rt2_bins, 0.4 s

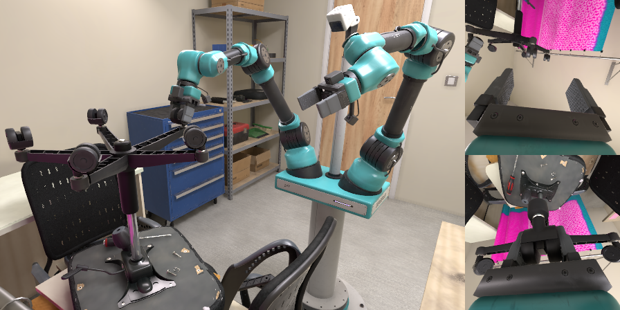R 736 -253 1212, 40 7 -91, -16 99 0, 48. L 666 188 1292, 72 -53 -45, 59 81 0, 94. Camera 1364 525 1415, -71 -62 -32, -66 76 0

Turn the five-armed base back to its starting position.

0 128 130 128 128 128 128 152 128 128 128 128 128 130 0
